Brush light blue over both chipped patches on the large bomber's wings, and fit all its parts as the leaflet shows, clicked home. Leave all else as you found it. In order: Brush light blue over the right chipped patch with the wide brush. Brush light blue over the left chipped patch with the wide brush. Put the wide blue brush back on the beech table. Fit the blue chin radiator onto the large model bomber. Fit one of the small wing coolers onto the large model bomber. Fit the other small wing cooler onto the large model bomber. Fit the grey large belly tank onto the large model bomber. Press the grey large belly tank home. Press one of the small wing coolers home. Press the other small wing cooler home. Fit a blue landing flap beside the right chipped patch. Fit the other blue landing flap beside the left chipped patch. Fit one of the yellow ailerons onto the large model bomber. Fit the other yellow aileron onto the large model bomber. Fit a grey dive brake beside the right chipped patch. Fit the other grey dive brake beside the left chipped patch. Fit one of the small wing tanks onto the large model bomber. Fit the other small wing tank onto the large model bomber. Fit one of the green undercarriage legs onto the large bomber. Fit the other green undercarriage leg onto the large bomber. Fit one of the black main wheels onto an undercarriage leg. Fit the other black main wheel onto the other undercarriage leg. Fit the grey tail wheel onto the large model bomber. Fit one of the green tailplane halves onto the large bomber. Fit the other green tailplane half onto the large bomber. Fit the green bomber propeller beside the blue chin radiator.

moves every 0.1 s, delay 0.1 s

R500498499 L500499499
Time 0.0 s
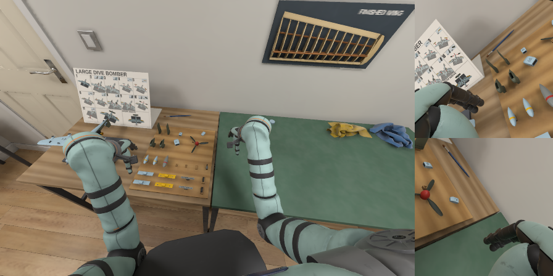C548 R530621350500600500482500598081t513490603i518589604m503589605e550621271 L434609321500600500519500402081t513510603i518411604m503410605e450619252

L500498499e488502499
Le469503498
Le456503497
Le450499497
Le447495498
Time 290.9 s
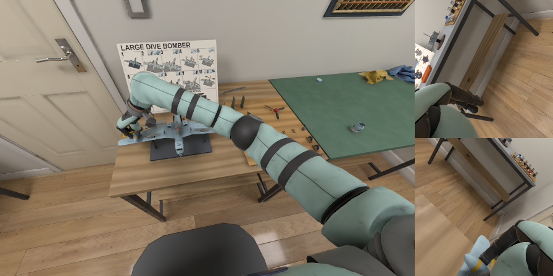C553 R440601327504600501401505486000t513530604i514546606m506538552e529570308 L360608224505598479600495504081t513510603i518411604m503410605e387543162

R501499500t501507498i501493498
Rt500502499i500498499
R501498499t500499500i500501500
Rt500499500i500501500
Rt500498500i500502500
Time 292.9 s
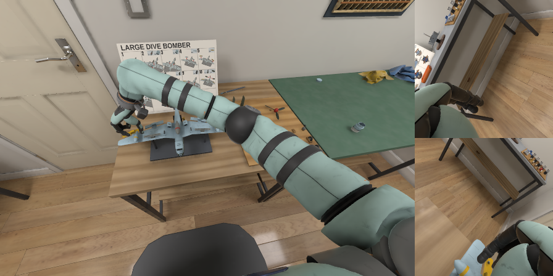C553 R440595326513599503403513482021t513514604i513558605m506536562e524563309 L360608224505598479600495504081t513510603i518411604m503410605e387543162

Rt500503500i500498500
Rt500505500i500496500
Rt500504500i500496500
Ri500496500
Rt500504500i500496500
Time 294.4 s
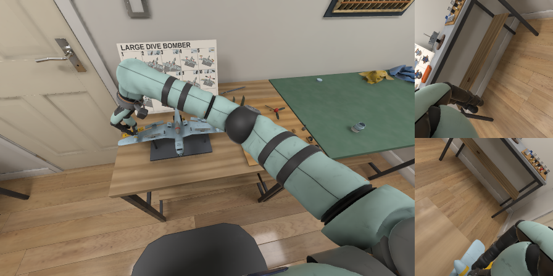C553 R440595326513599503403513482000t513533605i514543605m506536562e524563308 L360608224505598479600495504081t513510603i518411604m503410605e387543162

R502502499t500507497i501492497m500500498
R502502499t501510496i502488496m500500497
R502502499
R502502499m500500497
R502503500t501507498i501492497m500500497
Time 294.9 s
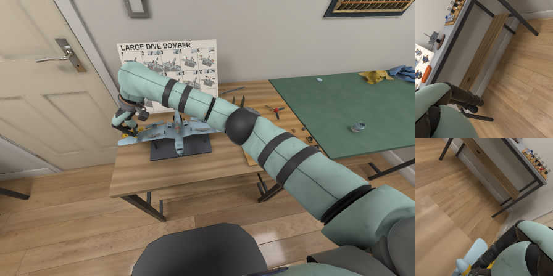C553 R440597326513599503403513482000t512534604i514542605m506537559e524564308 L360608224505598479600495504081t513510603i518411604m503410605e387543162

R502503500
Rt501508498m500500497
Rt501509497i502491496
Rt501510496i502490496m500500498
Rm500501498
Rt501507498i501491497
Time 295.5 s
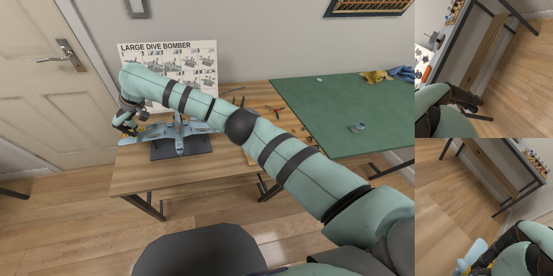C553 R440597326513599503402513482000t512534604i515542605m506537555e524564308 L360608224505598479600495504081t513510603i518411604m503410605e387543162

R502500499i501492497m500501500
R502497499m500500501
R501494499t501506498i500496498
R501491499t501505499i500498500m500499503
R500488498t501504499i499500500m500499504
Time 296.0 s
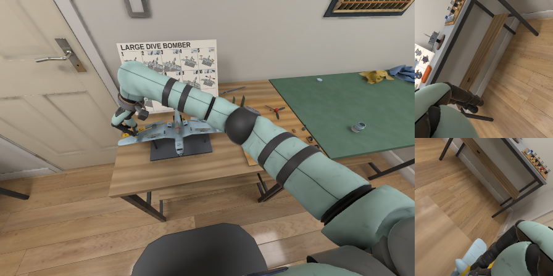C553 R440596326513599503403513482000t512533605i515541605m506537555e524564308 L360608224505598479600495504081t513510603i518411604m503410605e387543162

R500487498t501507498i500498499m500499505
R500491499t502512496i502489496m500500501
Rt501512496i502489496m500500498
hold
R502499499t501510497m500500497
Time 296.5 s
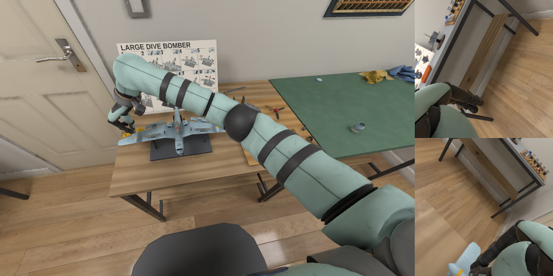C553 R440592326513599503403513482000t512535605i515542605m506537557e524561309 L360608224505598479600495504081t513510603i518411604m503410605e387543162

Rt502508498i501493498
Rt502507498i501494498m500501499
Rt502506498i500496498
Rt501500500i499505501m499499505
Rt501485502i499517503m499501523
Rt499469501i503539502m498518542
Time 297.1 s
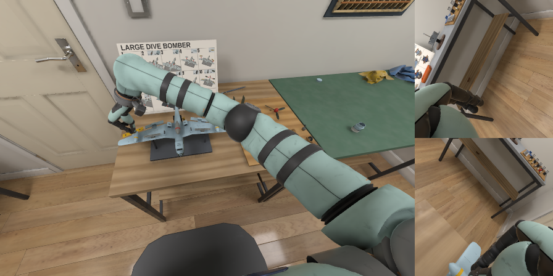C553 R440592326513599503403513482000t512533605i514542605m505536558e524561309 L360608224505598479600495504081t513510603i518411604m503410605e387543162

Rt501464499i503540500m500545544
Rt501472498i504534497m501551529
Rt501480496i504517496
Ri503510497m501518500
Rm500507499
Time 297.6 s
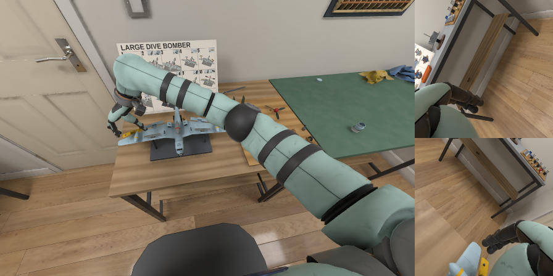C553 R440592326513599503403513482078t513494605i518586605m505585606e524561309 L360608224505598479600495504081t513510603i518411604m503410605e387543162

Rt500497499
hold
hold
R504492500
R509485502t500503501i500498501m500499500
R520485507t500512501i500490501m500493500
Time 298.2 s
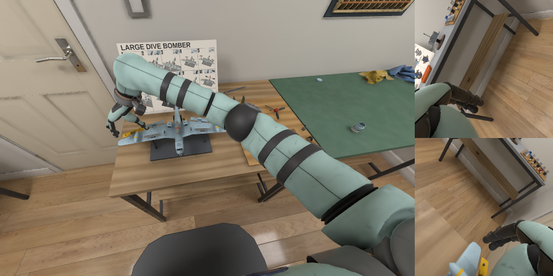C553 R440591326513599503403513482081t513490603i520589604m505589605e524561309 L360608224505598479600495504081t513510603i518411604m503410605e387543162

R533489513500500501500t500517501i500485501m500488500
R542495517499500502500m500488500
R546499519499500502500t500512500i500490500m500488500
R548502520499500502500t500513500i500488500m500488500
R548502520t500512500i500488500m500488500
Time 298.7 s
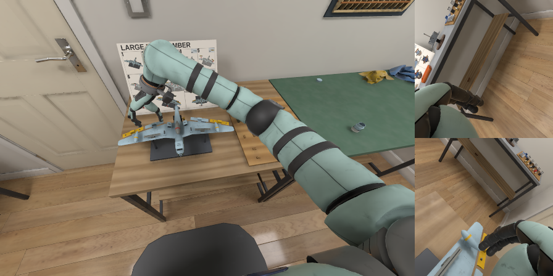C553 R457587334510599503402511482056t513507604i520574605m505576605e540563314 L360608224505598479600495504081t513510603i518411604m503410605e387543162

R548502519499500501500t500505500i500489500m500488500
R547502519499500501500t500503500i500495500m500495500
R548503520499500501500t500502500i500497500m500495500
R548502520499500501500t500503500m500497500e530507496
R548502519499500501500i500497500
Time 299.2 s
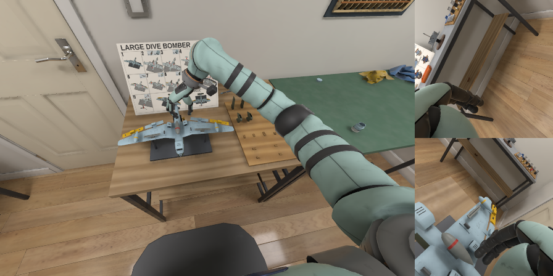C553 R483589345507600502402507482032t513517604i520561606m505563605e561567315 L360608224505598479600495504081t513510603i518411604m503410605e387543161

R547503519499499501500t500499500i500499500m500499500
R547503520500499502500t500501500
R547502520500500502500
R548502519
R547502519499500501500
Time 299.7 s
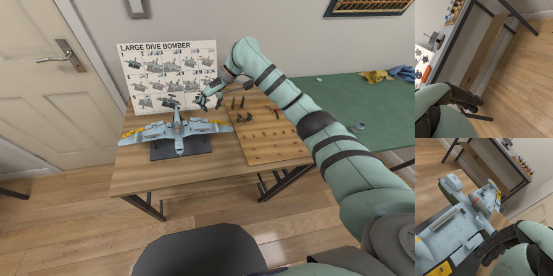C553 R508591356504600501402504481029t513518604i520559606m505560605e576569313 L360608224505598479600495504081t513510603i518411604m503410605e387543162

R547502519499500502500
R547503519
R544508518500500501500
R540514516500500501500
R528522511
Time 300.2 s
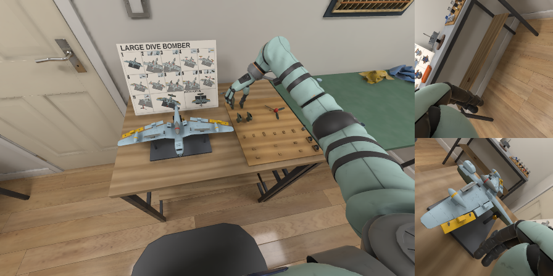C553 R533594367500600499402500481028t513519604i520559606m505560605e584567311 L360608224505598479600495504081t513510603i518411604m503410605e387543162

R511530504
R501530500
R499523499
R500512499
hold
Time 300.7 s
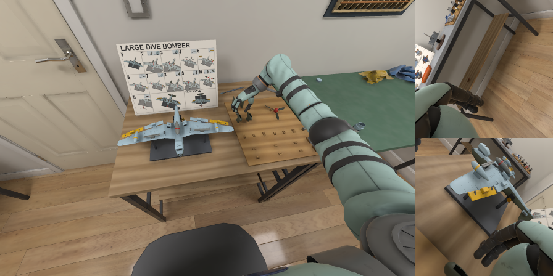C553 R540609370500600499402500481028t513519604i520559606m505560605e583572309 L360608224505598479600495504081t513510603i518411604m503410605e387543161

hold
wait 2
R500499499
R499499498
hold
hold
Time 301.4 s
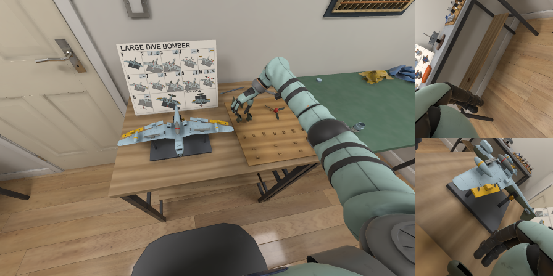C553 R540610370500600499402500481028t513519604i520559606m505560605e583573309 L360608224505598479600495504081t513510603i518411604m503410605e387543162

R501504499500499500500
R501510500500498500500
R501511500
R501509499500499500500
R501508499
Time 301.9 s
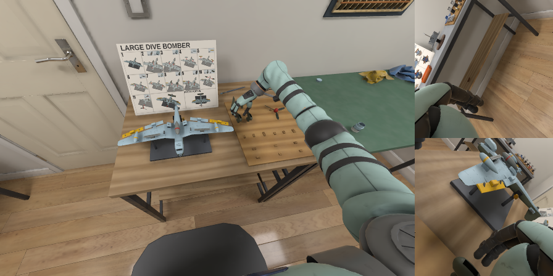C553 R540614370500600499402500480028t513519604i520559606m505560605e581574309 L360608224505598479600495504081t513510603i518411604m503410605e387543162

R500506499
R500503499
hold
hold
Rt500503500i500497500m500497500
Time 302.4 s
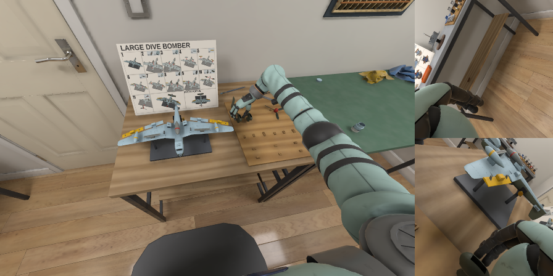C553 R540617370500600499402500479028t513519604i520559606m505560605e580575309 L360608224505598479600495504081t513510603i518411604m503410605e387543162

Rt500505500i500494500m500495500
hold
Rt500505500i500494500m500495500
Rt500504500i500494500m500495500
Rt500504500i500494500m500495500
Rt500504500i500494500m500495500
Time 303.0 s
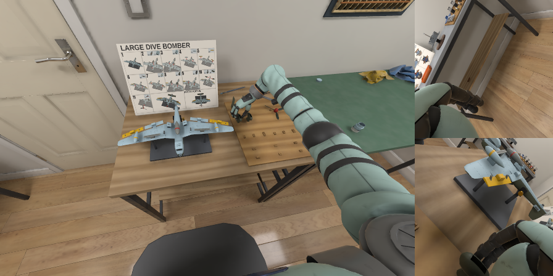C553 R540617370500600499402500479015t513525605i520552606m505554605e580575309 L360608224505598479600495504081t513510603i518411604m503410605e387543162

Rt500499500i500499499m500495500
Rt500499500m500495500
R501497499t500504499i500496499m500499499
R501494499t501510498i499494499m500499499
R501491499t501514496i499492498m500498498
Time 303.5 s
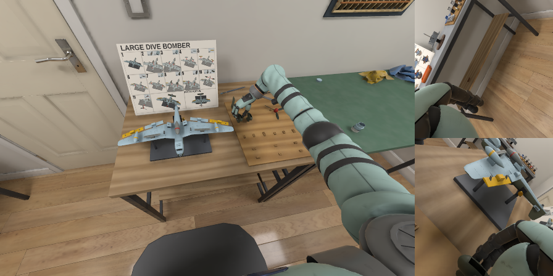C553 R540617370500600499402500479012t513524605i520549605m505548606e581575309 L360608224505598479600495504081t513510603i518411604m503410605e387543162

R501489499t501514496m500496498
R500487499i498492497m500495498
R500486499
R501490499t502512497
hold
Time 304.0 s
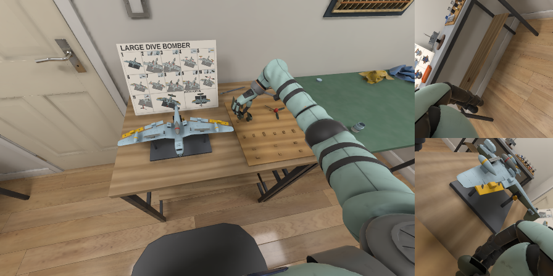C553 R540611370500600499402500479009t512527605i520548606m506549605e582573309 L360608224505598479600495504081t513510603i518411604m503410605e387543162

hold
hold
R500488499
R499476498500501500500
R496465495500502500500
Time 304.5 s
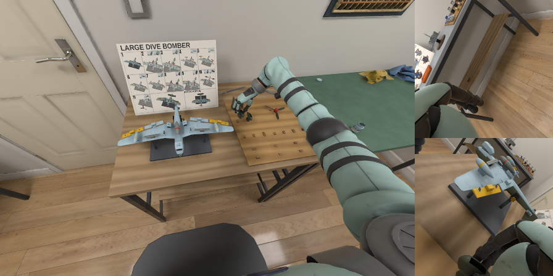C553 R540609370500600499402500479009t512527605i520548606m506549605e582572309 L360608224505598479600495504081t513510603i518411604m503410605e387543161

R490459491500503500500t503512496i499492497
R479462484499503500500
R469469478499503500500
R462479474499503500500
R458486471499503501500
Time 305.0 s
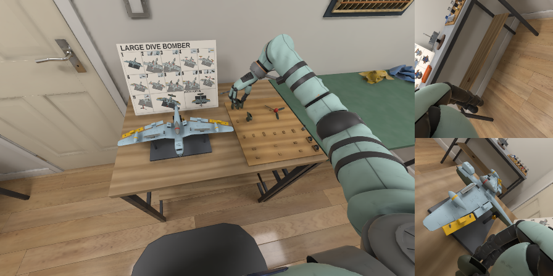C553 R531590364501600499401501484009t512527605i521548606m506549605e586566310 L360608224505598479600495504081t513510603i518411604m503410605e387543162

R457490470499503501500e490507502
R457492470499503501500e486507503
R457492471499502501500e484504505
R458492471499502500500e482501506
R459493471499503500500e481501506
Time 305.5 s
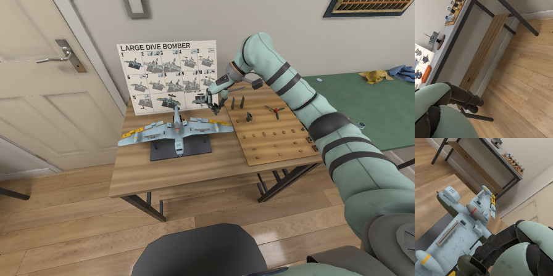C553 R507585348501600498401501490009t513527605i521548606m506549605e581568311 L360608224505598479600495504081t513510603i518411604m503410605e387543162

R461494472e480501505
R469502477500502501500
R478509483
R488515491
R496516496t504512496i498491497m499496498
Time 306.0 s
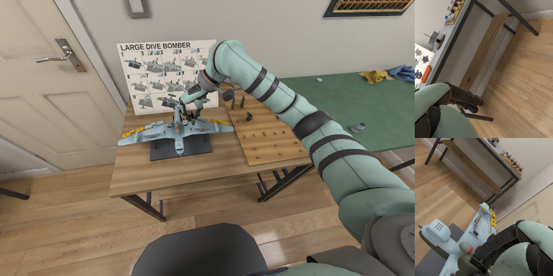C553 R488585335502600497400501494009t513527605i521548606m506549605e572570313 L360608224505598479600495504081t513510603i518411604m503410605e387543162

R501510499
hold
R501499499
hold
hold
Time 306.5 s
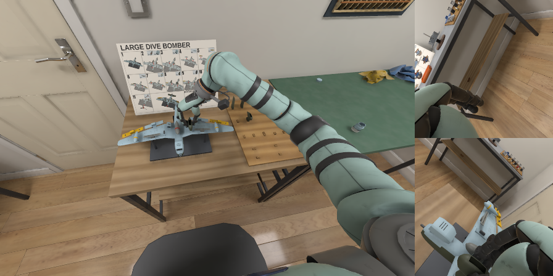C553 R487590335501600497400501494009t514527604i521548606m505549605e571573312 L360608224505598479600495503081t513510603i518411604m503410605e387543161

R502500500500499501500
R502502500500498502500
R502503500500498502500
R501502500
R501501499
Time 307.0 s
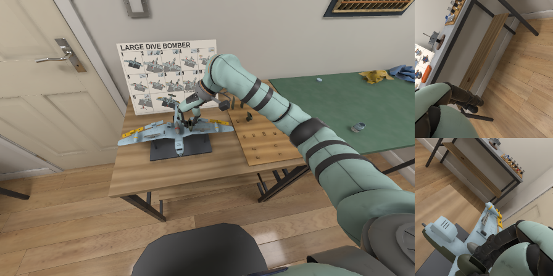C553 R487591335499600497400499492009t514527604i521548606m505548605e571575312 L360608224505598479600495504081t513510603i518411604m503410605e387543162

R501502499
R501502499
R501502499
R501503499
R501503499t502512497m500498500
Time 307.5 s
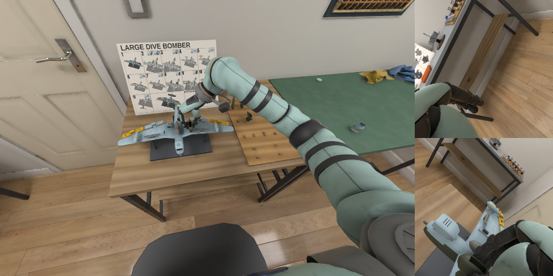C553 R487593335499600497400499491009t514527604i521547606m505548605e571576311 L360608224505598479600495504081t513510603i518411604m503410605e387543162

R501503499
hold
hold
hold
R501500499
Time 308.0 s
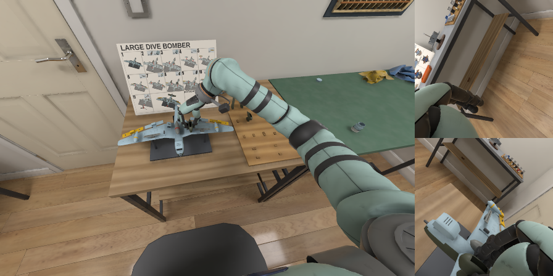C553 R487593335499600497400499492008t514527605i521547606m505548605e571576311 L360608224505598479600495504081t513510603i518411604m503410605e387543162

R501499499t501509498i498493498m500498499
R501499499t500503499i499498499m500499499
Rt500499500i500501500m500501500
Rt500499500
Rt500498500i500502500m500502500
Rt500498500i500503500m500503500
Rt500495500i500507500m500507500
R501498499t500493500i500511500m500509500
Rt500496500i499509500
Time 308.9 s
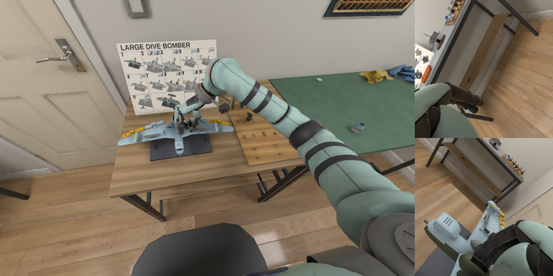C553 R487593335499600497400499491018t513522605i521552606m505554605e571576311 L360608224505598479600495504081t513510603i518411604m503410605e387543162

hold
hold
hold
hold
R501495499
R501491499
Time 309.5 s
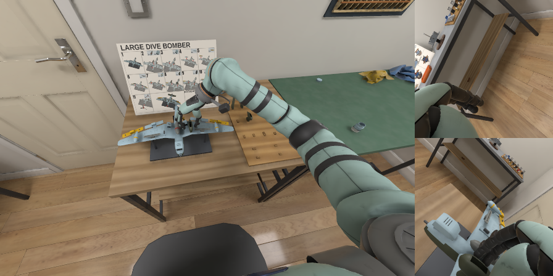C553 R487593335499600497400499491028t513519605i520560606m505559605e571576311 L360608224505598479600495504081t513510603i518411604m503410605e387543162

R502484499
R503478500
R510476505
R520479511
R532491517500499500500e516496497
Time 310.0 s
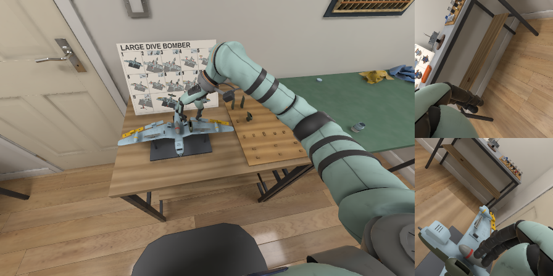C553 R490584337499600497400499492028t513519605i520560606m505559605e572570313 L360608224505598479600495504081t513510603i518411604m503410605e387543162

R541503521501497500500e519503494
R544510523e520505492
R544512524500498499500
R544512524500498499500
R543512523501498499500
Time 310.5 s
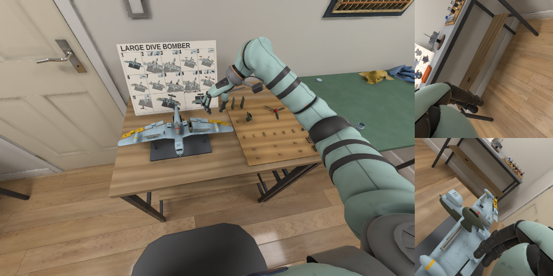C553 R511588349499600497401499488028t513519605i520560606m505559605e583570310 L360608224505598479600495504081t513510603i518411604m503410605e387543162

R543512523501498499500
R543512523
R543511523501499499500
R543512523501498499500
R543513523501498499500
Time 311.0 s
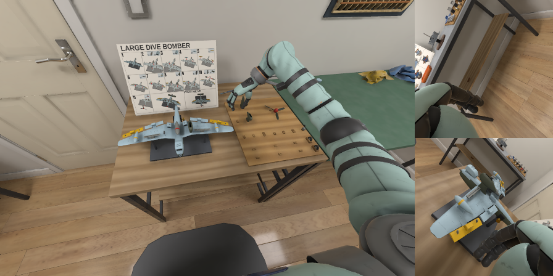C553 R535595362500600498401499484028t513519605i520560606m505559605e589570308 L360608224505598479600495504081t513510603i518411604m503410605e387543162

R540514522501498499500
R531519517
R521524512
R511523506
R504518501
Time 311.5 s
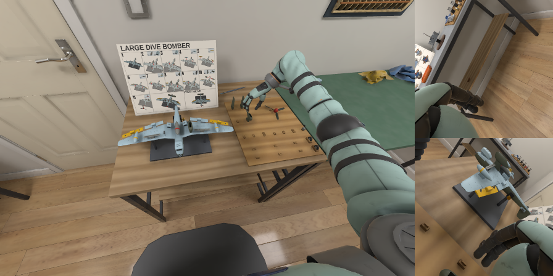C553 R552606372500600498402499482028t513519605i520560606m505559605e586568309 L360608224505598479600495504081t513510603i518411604m503410605e387543162

R501510499
hold
hold
hold
R499504500500498500500
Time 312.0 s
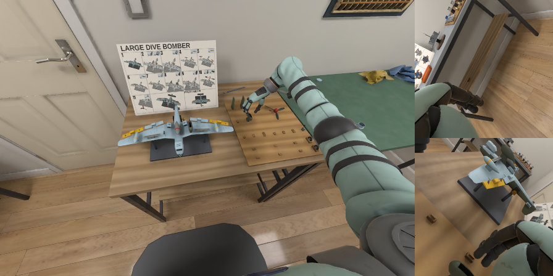C553 R552610372501600499402500482028t513519605i520560606m505559605e585570309 L360608224505598479600495504081t513510603i518411604m503410605e387543162

R499510500500497500500
R499511500500498500500
R500509500501499500500
R501507499
R500506498
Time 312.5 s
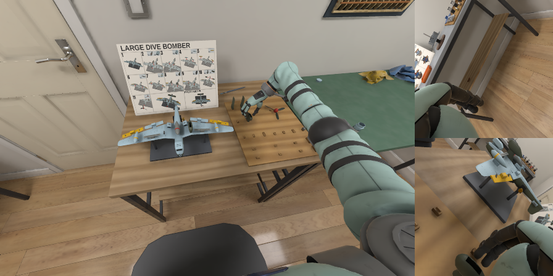C553 R552615373501600499402500479028t513519605i520560606m505559605e583572310 L360608224505598479600495504081t513510603i518411604m503410605e387543162

hold
hold
hold
R501499499t500508500i500493500m500495500
hold
Ri500493500m500495500
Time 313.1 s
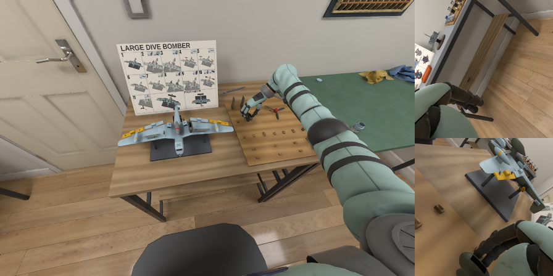C553 R552617373501600499402501479023t513522605i520557606m505557605e582572309 L360608224505598479600495504081t513510603i518411604m503410605e387543162

Rt500506500i500493500m500495500
Rt500505500i500493500m500495500
Rt500506500i500493500m500495500
R500497499t500501499i500498499m500495500
R500495499m500495500
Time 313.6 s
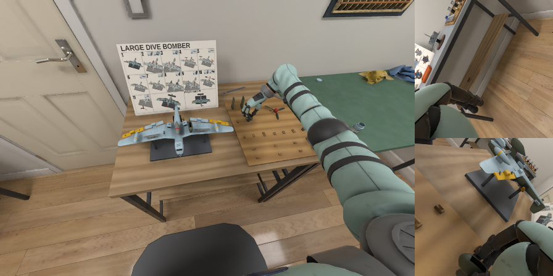C553 R552617373501600499402501479010t513527606i521550607m505550606e582573309 L360608224505598479600495504081t513510603i518411604m503410605e387543162

R501493499t500508498i499494498m500499499
R501491499t501513497i498492498m500498498
R501488499t501517495i498490497m500497497
R501485499i498491497m500495497
R500487499
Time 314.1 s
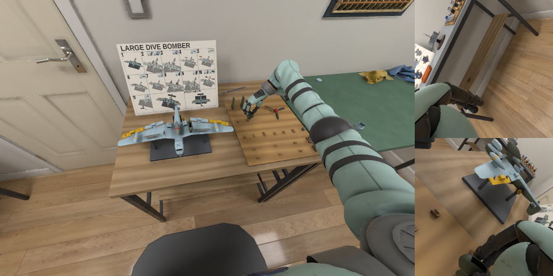C553 R552613373501600499402501479008t512528605i521548606m505550605e583571309 L360608224505598479600495504081t513510603i518411604m503410605e387543162

R500493499t503514496
Rm499494498
hold
hold
R497490497
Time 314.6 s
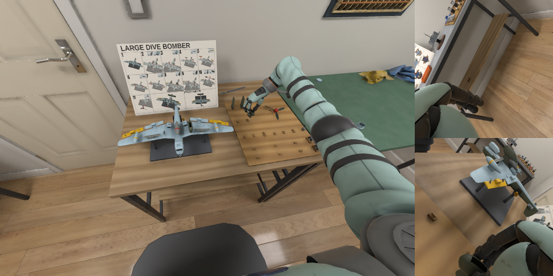C553 R552611373501600499402501479008t512528605i521548606m505550605e584570310 L360608224505598479600495504081t513510603i518411604m503410605e387543162

R492480494
R482476490500501500500
R472477485500502500500
R464479481500502501500
R459480479499503501500
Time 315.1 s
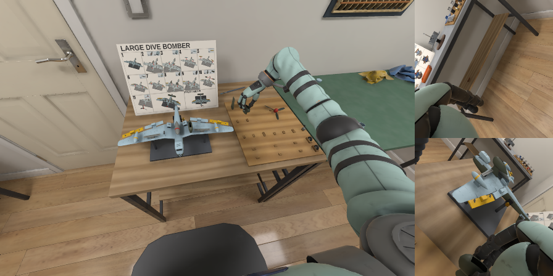C553 R542601368501600500402501481008t512528605i521548606m505550605e587570309 L360608224505598479600495504081t513510603i518411604m503410605e387543162

R458481478499503501500t504515495
R457482478500503502500
R457482478500503502500e489504504
R457482478
R458482479499502501500
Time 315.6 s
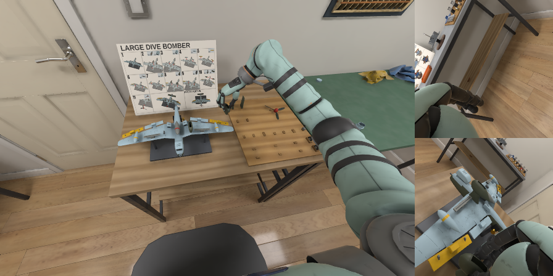C553 R518591356500600500401500486008t513528605i521548606m505550605e585571309 L360608224505598479600495504081t513510603i518411604m503410605e387543162

R458481479500503501500
R458482478500503501500
R458482478500503501500
R458481478500503502500
R459481478500503502500e473494507
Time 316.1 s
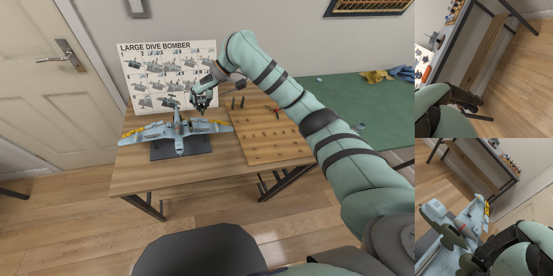C553 R495581345500600500400500491008t513528605i521548606m505550605e575567313 L360608224505598479600495504081t513510603i518411604m503410605e387543162

R459482479
R458483479500502501500
R458485478500503501500
R460491479501504501500
R471508484
